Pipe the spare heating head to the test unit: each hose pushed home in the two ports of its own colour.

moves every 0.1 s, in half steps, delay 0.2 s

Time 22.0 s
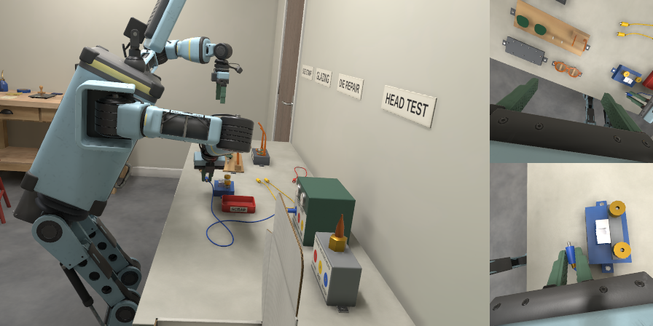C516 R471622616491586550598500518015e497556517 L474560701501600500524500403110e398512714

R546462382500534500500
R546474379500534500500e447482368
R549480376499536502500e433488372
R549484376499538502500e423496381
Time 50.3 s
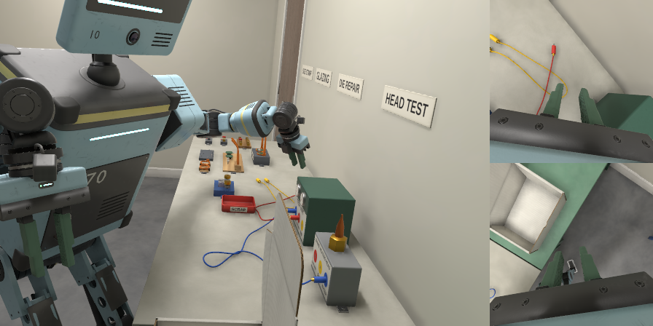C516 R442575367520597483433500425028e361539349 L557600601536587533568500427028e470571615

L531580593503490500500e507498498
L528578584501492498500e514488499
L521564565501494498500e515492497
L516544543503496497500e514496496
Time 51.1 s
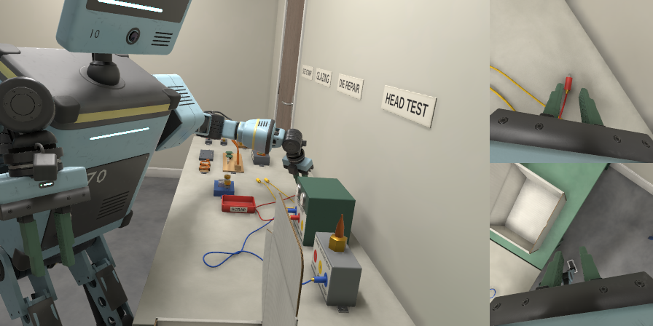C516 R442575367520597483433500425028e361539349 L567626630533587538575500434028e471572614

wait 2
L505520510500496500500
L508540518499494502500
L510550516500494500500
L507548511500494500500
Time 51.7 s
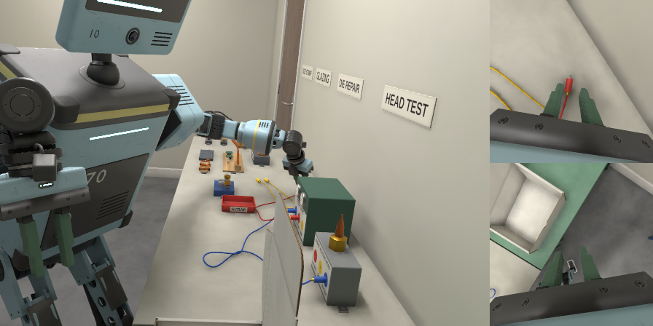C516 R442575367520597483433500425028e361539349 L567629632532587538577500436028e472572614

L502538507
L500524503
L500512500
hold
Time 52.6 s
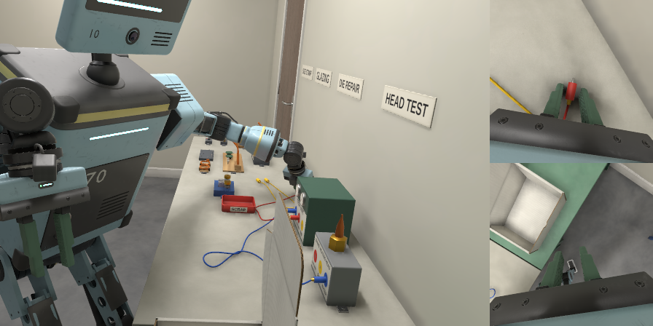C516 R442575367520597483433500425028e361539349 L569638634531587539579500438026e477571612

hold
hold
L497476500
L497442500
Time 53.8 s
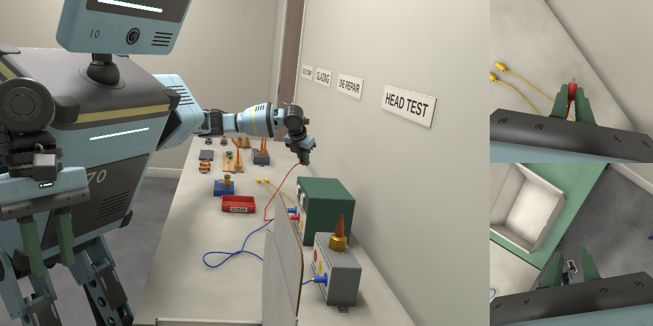C516 R442575367520597483433500425028e361539349 L566601625535586536572500431013e471570615

L467464379500516500500e510492498
L466482374500516500500e513490498
L466494371499516502500e518484497
L464500369499516502500
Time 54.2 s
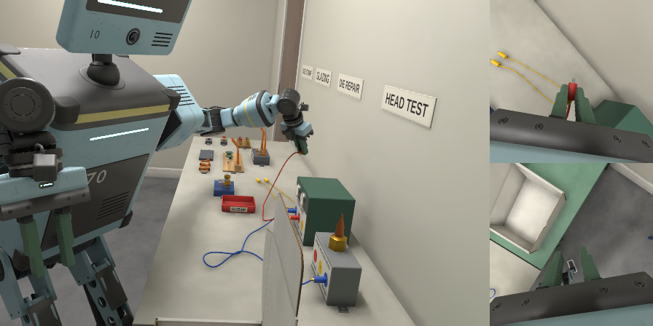C516 R442575367520597483433500425028e361539349 L559587602539586532564500423013e472569615

L467502369499518502500
L467504369499518502500
L470502369499518502500
L473500369499518502500
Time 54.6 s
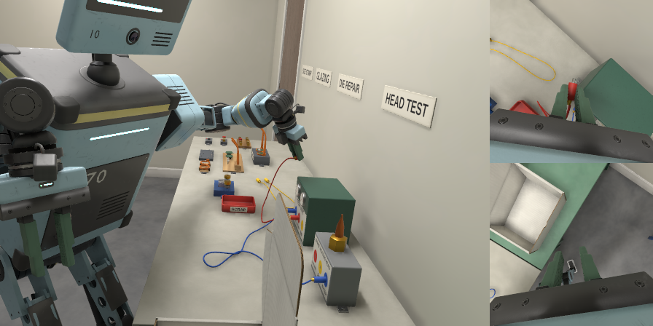C516 R442575367520597483433500425028e361539349 L551586574543586527554500416013e478564613

L474500367499518502500
L476502369499518502500
L476502369499516502500e581416424
L477502370499516502500e577420410
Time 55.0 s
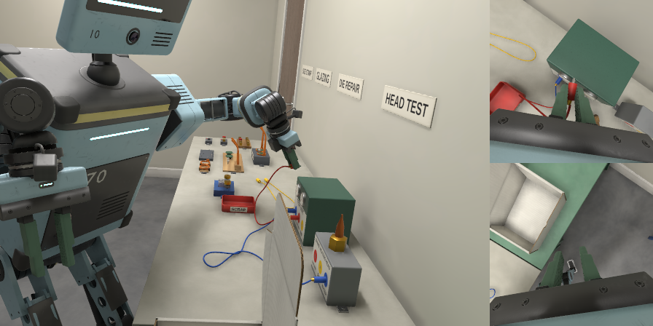C516 R442575368520597483433500425028e361539349 L545586546546586522543500409013e492549606

L480504367499518502500e573424394
L481504368498516499500e565434384
L483516369500516500500e558452374
L489528372499516502500e548468373
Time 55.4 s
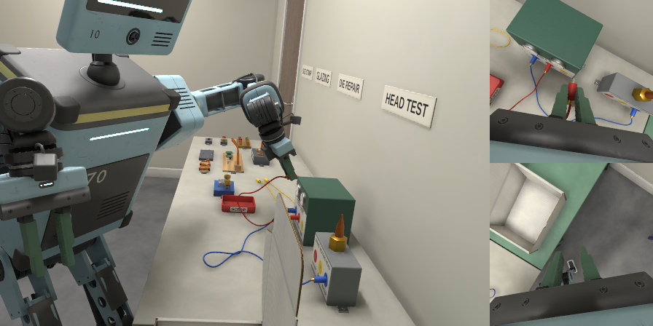C516 R442575368520597483433500425028e361539349 L539586518548586516531500405013e509531586

L494548384499514502500e541490382
L501570401498514499500e534512395
L511596435498512499500e528538427
L522616469497512500500e522556456
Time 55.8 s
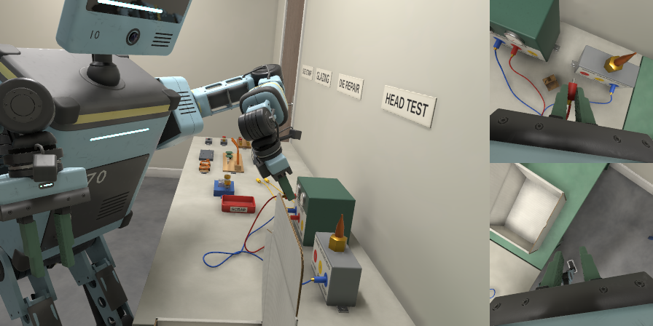C516 R442575367520597483433500425028e361539349 L536592491549587511520501402013e520524559

Re500500500 L531620492497512500500e517564480
L537614503500510500500e513560490
L539586507e508548494
L537556506500504500500
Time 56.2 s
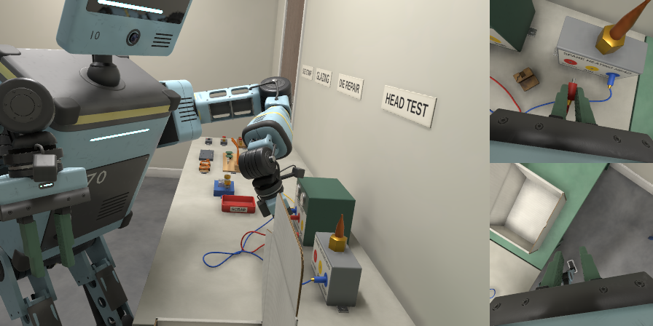C516 R442575367520597483433500425028e362539349 L540615481549587505511500401013e525535547

L525526505
L509506505
hold
hold
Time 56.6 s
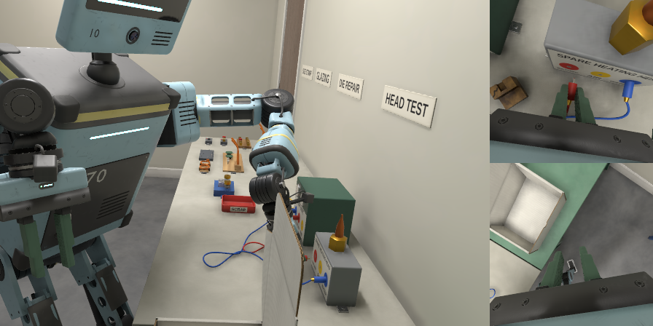C516 R442575367519597483433500425028e361539349 L547629482549587504508500400013e526542546

L503498505
L504498511
L505498512
L505498512
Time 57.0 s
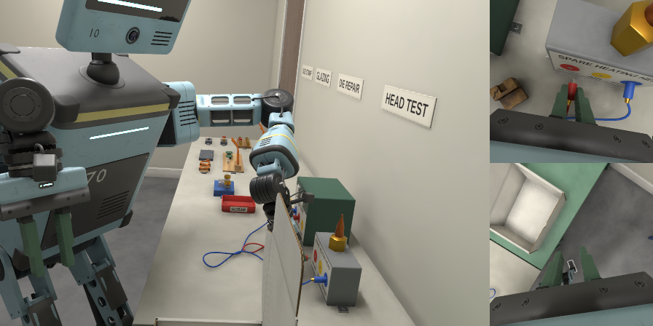C516 R442575367520597483433500425028e361539349 L547629482549587504508500400013e526542547

L505498510
L508498507
L510500503
L514500502
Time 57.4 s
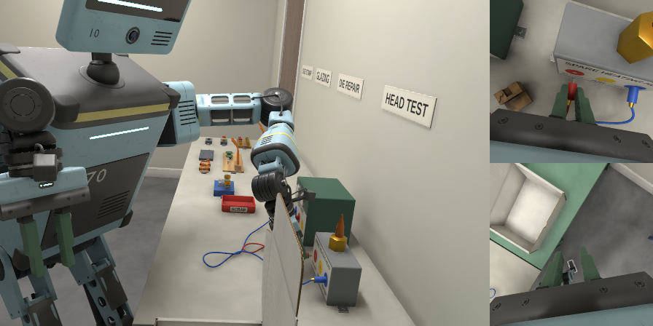C516 R442575367520597483433500425028e361539349 L548628485550587504508500400013e525541550

L517500502
L520500501
L523498504
L529498503
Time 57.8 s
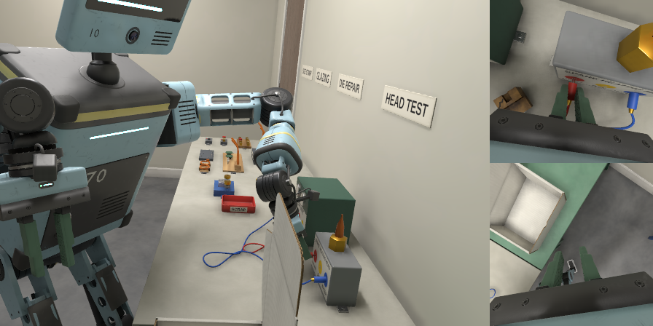C516 R442575367520597483433500425028e361539349 L551628485549587504507500400013e525541550

L536498504
L539498504
L534498503
L533498505
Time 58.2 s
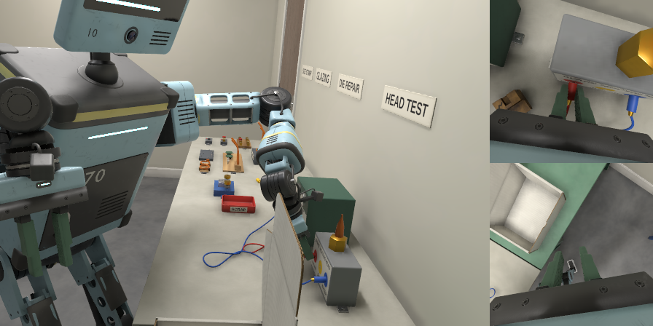C516 R441575367520597483433501425028e361539349 L553628485547588503507500400013e525541550

hold
hold
L521498503
L509498502
L502498501
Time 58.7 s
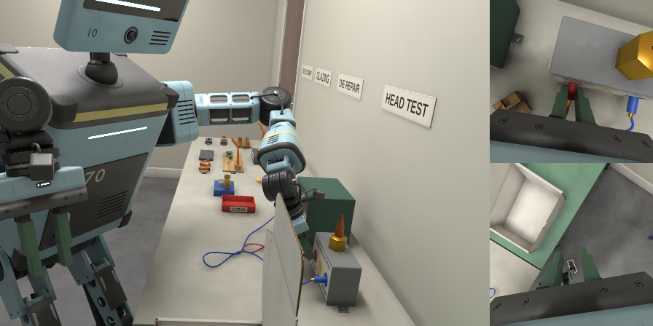C516 R441575367520597483433501425028e361539349 L553628485547588503507500400013e525541550

L494498500
L493498502
hold
hold
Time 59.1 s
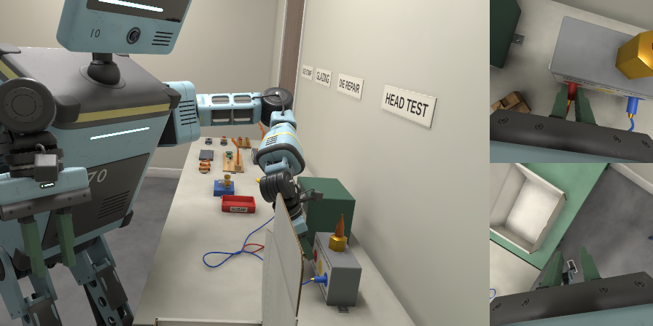C516 R443575367519597483433500425028e361539349 L553628485549587504508500400013e525541550

L497498500500498500515
L497496500
L486476504
L473452513500496500500
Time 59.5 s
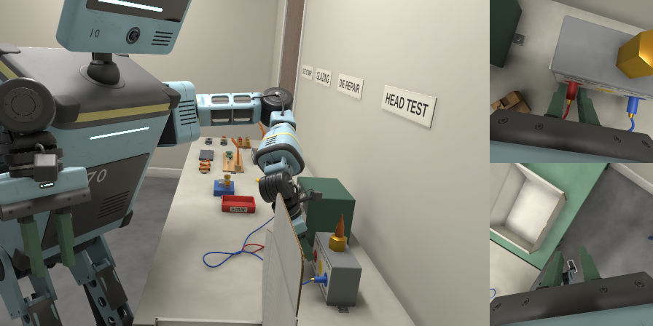C516 R442575367520597483433500425028e361539349 L553628485550587504508500400028e525541550

L458434540500486500500
L447428571500478500500e480472567
Re499498502 L451438597500474500500e470484590
L459456615502470501500e461496601
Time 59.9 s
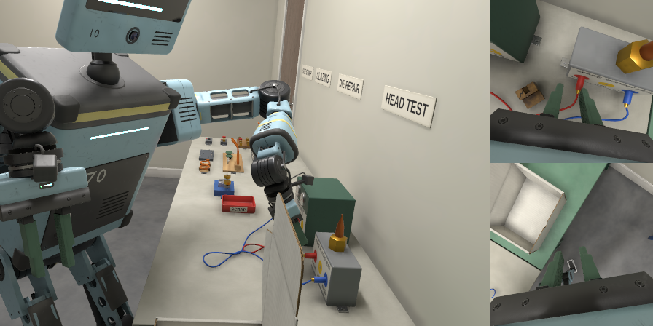C516 R442575367520597483433500425028e361539349 L546617491550587507515499401028e524536555

L464474625502466501500e453514607
L470482630500464500500
L475490631502464501500
L479494632502462501500
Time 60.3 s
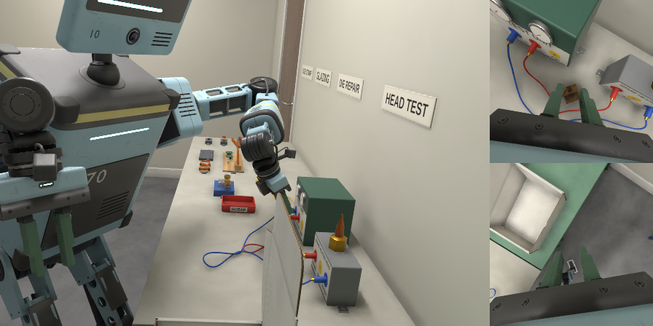C516 R442575367520597483433500425028e361538349 L537608517547587518537499407028e515535577

L480498633503460500500
L480500633503458500500
L483500633502458501500
L486500636502456501500e389592555
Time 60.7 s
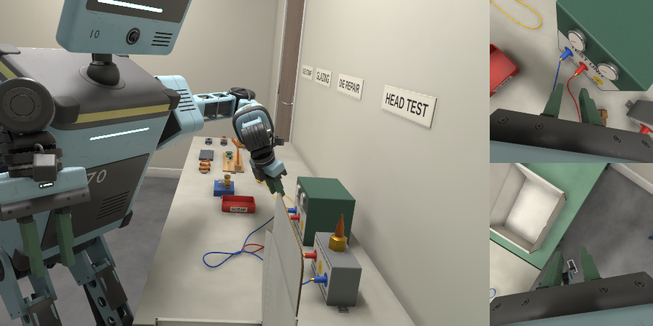C516 R442575367520597483433500425028e361538349 L533607545540587530561499421028e498547601

L488500637503456500500e394574541
L489500636503456500500e406546530
L489500636503456500500e417520523
L491498637503456500500e429502518
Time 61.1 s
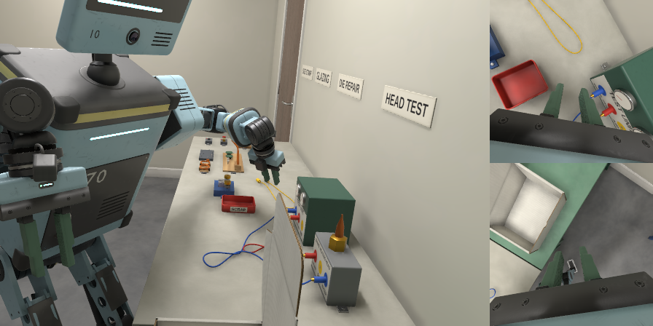C516 R442575368520597483433500425028e361539349 L531607574528587541583500445028e474566614

L495498638503458500500e441500513
L496500636502458501500e454494511
L496500636500458500500e471486507
L499500636501460498500e479486506
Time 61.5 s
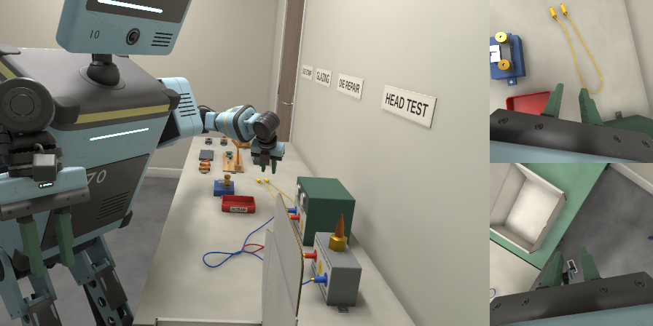C516 R442575367520597483433500425028e361539349 L529607603513587548596500474028e459569618

L501504638503462500500e496494502
L501510638503464500500e506498500
L500518635503466500500e514494499
L499532631503468500500e525492498
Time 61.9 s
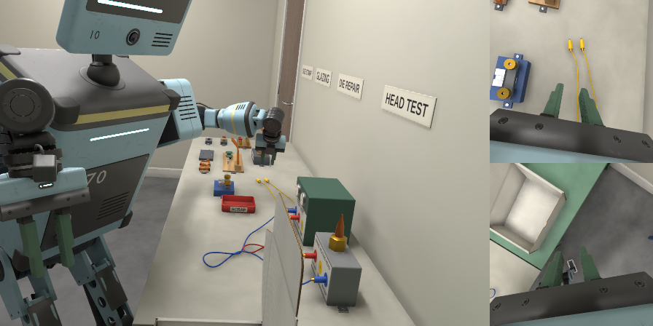C516 R442575367520597483433500425028e361539349 L529607632498587549600500503028e454567620

L499552618503472500500
L499568599501474498500
L501568564501482498500
L501556530503490500500
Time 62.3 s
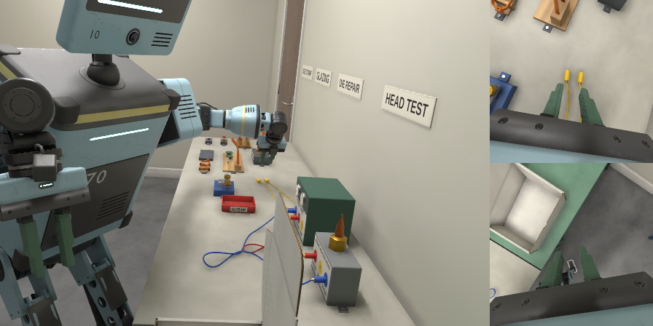C516 R442575367520597483433500425028e361539349 L529616658487587548597501526028e459566619

L501532511
L500510503
hold
hold
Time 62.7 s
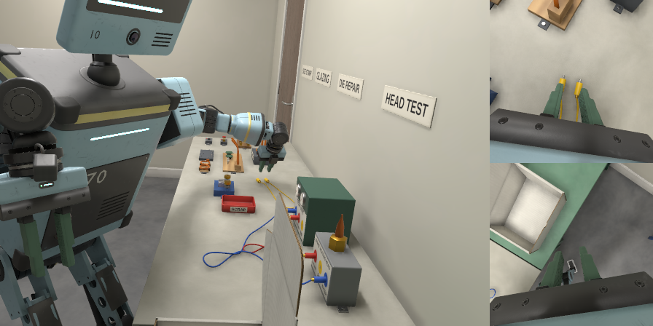C516 R442575367520597483433500425028e361539349 L530626664483587547595500533028e465567617

L487518502
L476538503500502500500
L475550502
L483550501500502500500
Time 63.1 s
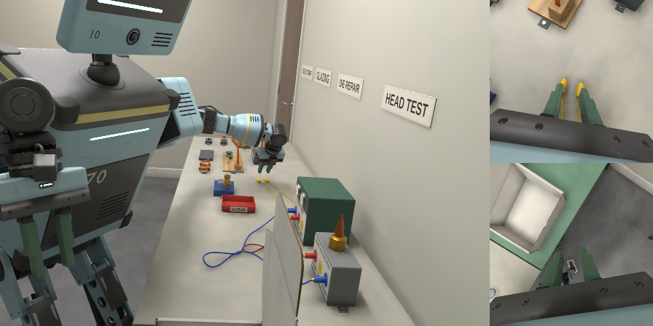C516 R442575367520597483433500425028e361539349 L528629665484586547595500532028e464568617

L492542501
L497528500
hold
hold
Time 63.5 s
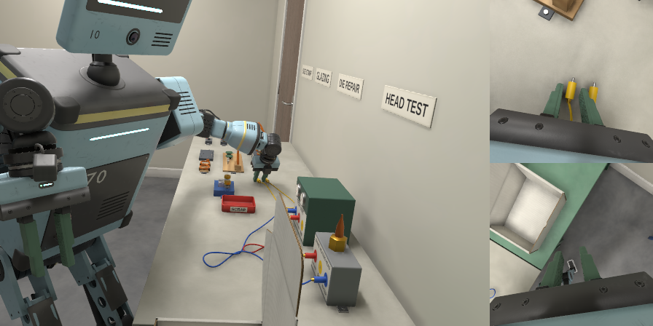C516 R442575367520597483433500425028e361539349 L525638665484586548595500531028e461571617

L500504500498500499471
hold
hold
hold
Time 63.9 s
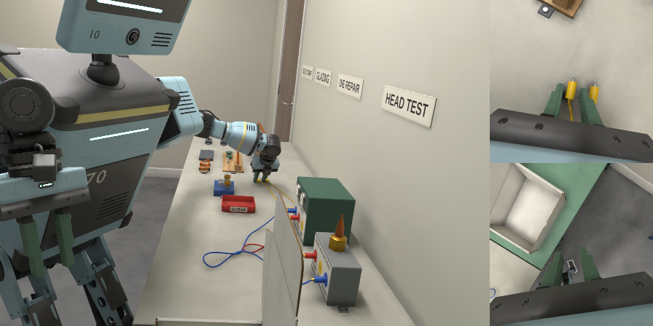C516 R442575367520597483433500425028e361539349 L525639665485587548595499531021e461571617

hold
hold
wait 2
L501476496499502502500
L509444489499504502500
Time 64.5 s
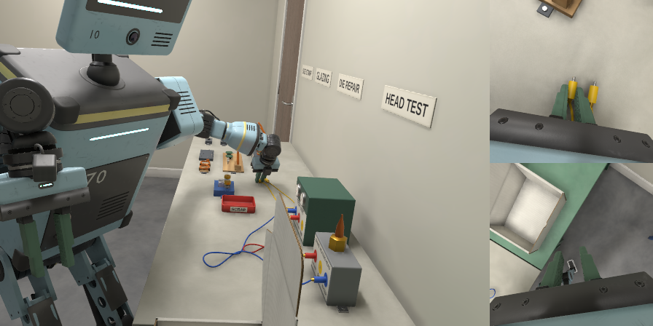C516 R442575367520597483433500425028e361539349 L525639665485587548595499531013e461572617

L525412477499512502500
L536394465499520502500
L545388454498528499500
L548392447497532500500e506478502
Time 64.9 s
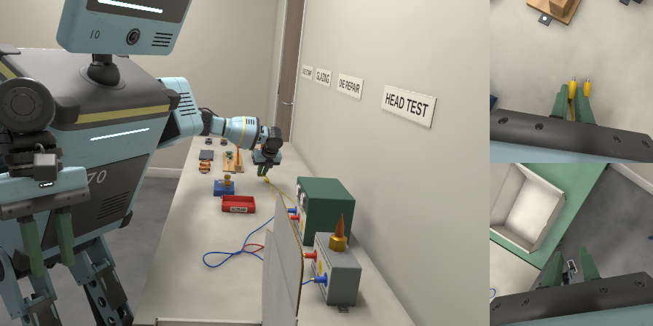C516 R442575368520597483433500425028e361539349 L527628662487587548596500527013e460569618

L541408427496534502500e506478502
L532430404494538500500
L511466386494540500500
L493498376494542500500
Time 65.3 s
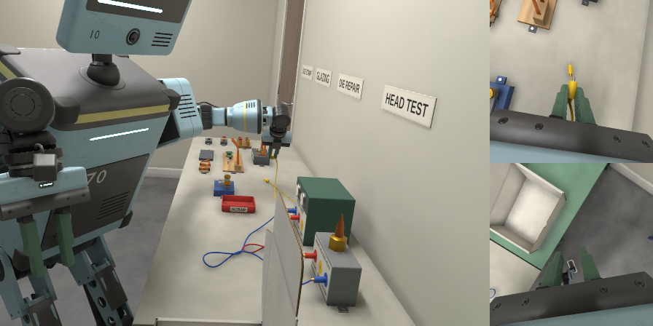C516 R442575368520597483433500425028e361539349 L537605650498588548600500504013e460565619

L482524374496546502500e466514503
L479536374496548502500e466512503
L480534372496550502500e477504502
L486526369497552500500
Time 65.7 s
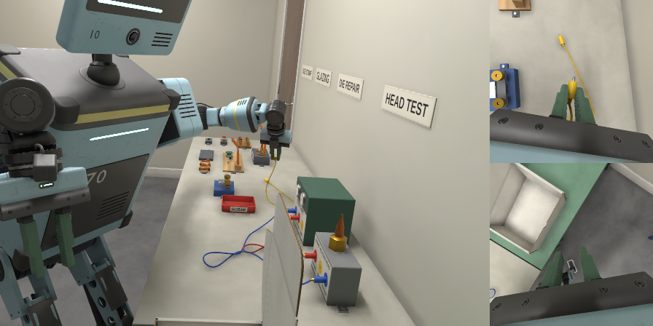C516 R442575367519597483433500425028e361539349 L536602624513589544596500471013e455567619

L495516367498552499500
L505504365498552499500
L512492366500554500500
L518484368501554498500e567474492
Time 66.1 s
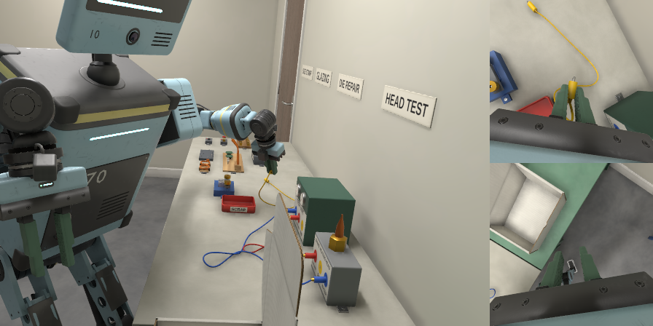C516 R442575367520597483433500425028e361538349 L533607596528589535578500438013e453568619

Re501504498 L523484369501552496500e581464485
L523492369501550496500e588462478
L518510371500548497500
L516526377500544497500
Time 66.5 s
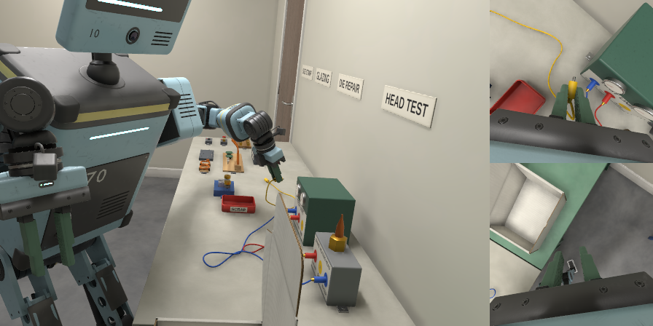C516 R442575368520597483433500425028e361539349 L536604567542588523548500412013e468562617

L506560392500538497500
L499584409498532499500
L489588436498522499500
L487576460498510499500
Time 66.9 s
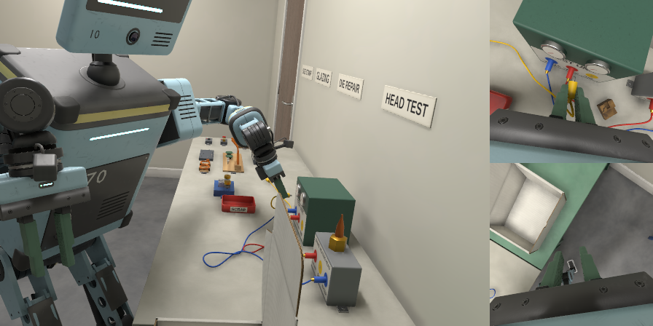C516 R442575367520597483433500425028e361539349 L539611540549587509517501401013e488554609

L499554483
L511532499e517492486
L510516503
hold
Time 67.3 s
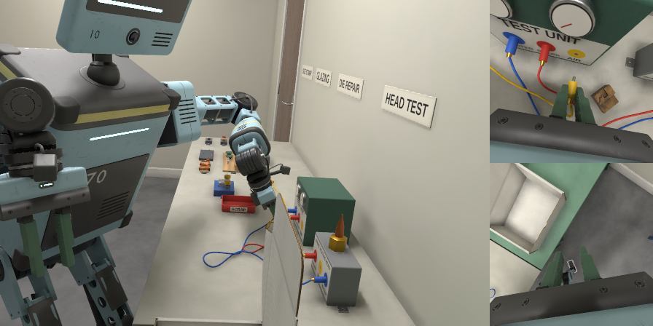C516 R442575367520597483433500425028e361539349 L537627530550586503507500400013e499552600

hold
hold
L507498504
L516498506
L525498505
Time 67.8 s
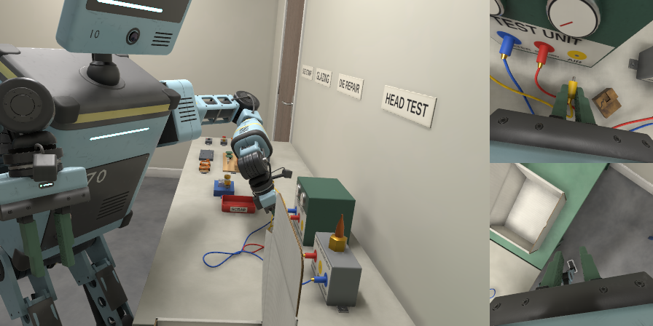C516 R442575367520597483433500425028e361539349 L538629531550587503507500400013e500551599

L527500505
L527500505
L526498504
L521498503
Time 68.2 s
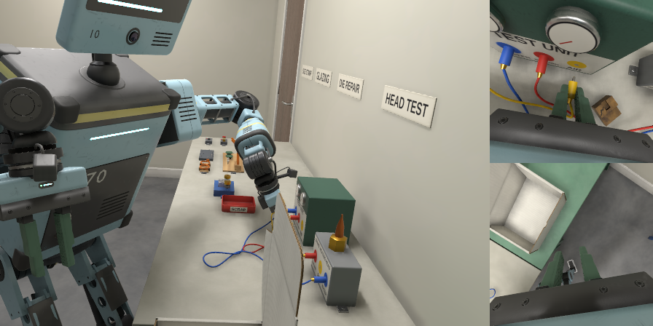C516 R442575367520597483433500425028e361539349 L543629532550587503507500400013e500551599

L517500502
L517500502
L521500503
L527500505
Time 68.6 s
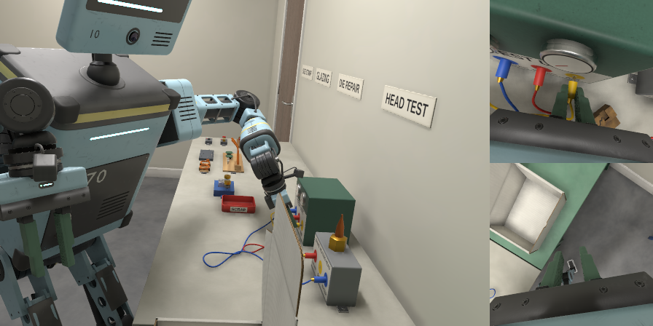C516 R442575367520597483433500425028e361539349 L548628532550587503507500400013e501550599

L533502505
L540502505
L544502507
L539500504
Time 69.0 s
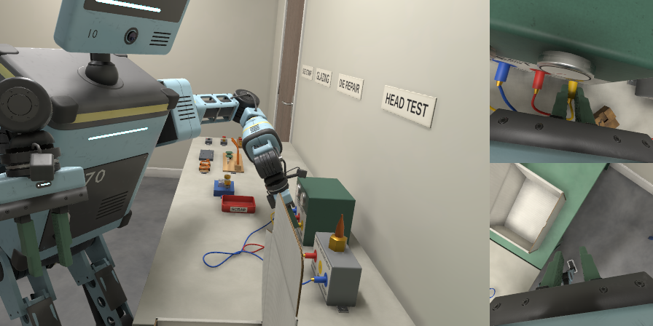C516 R441575367520597483433501425028e361539349 L549628532548588503506500400013e501549598

hold
hold
L523502504
L511502502
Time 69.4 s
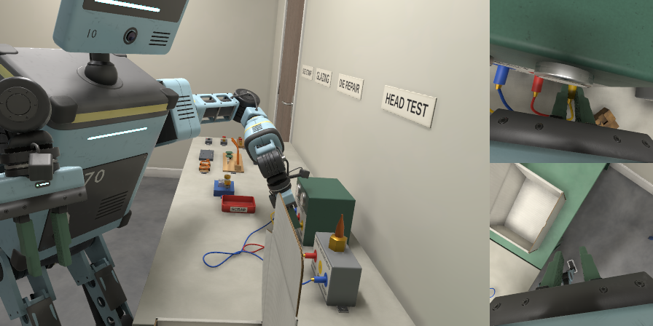C516 R441575367520597483433501425028e361539349 L550628532546589503506500400013e502549598

L502500501
L494500500
L494500500
hold
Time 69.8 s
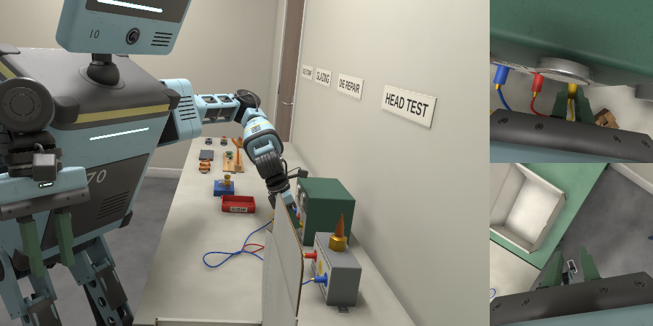C516 R442575367520597483433500425028e361539349 L550628532549587503506500400013e501549598

hold
L497500500499500502516
L497498500
L488478505500498500500
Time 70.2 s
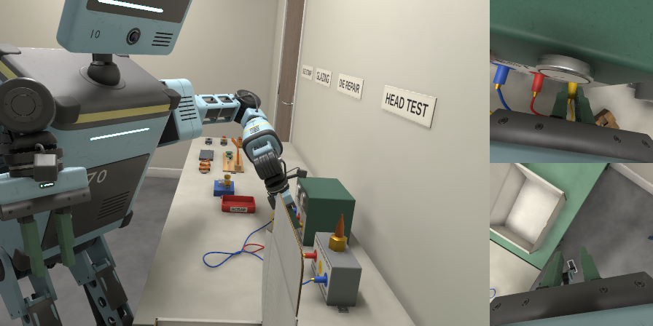C516 R442575367520597483433500425028e361539349 L550628532550586503507500400013e501550598

L476458516500494500500
L467442545500482500500
L463438577502472501500
L468448599502464501500
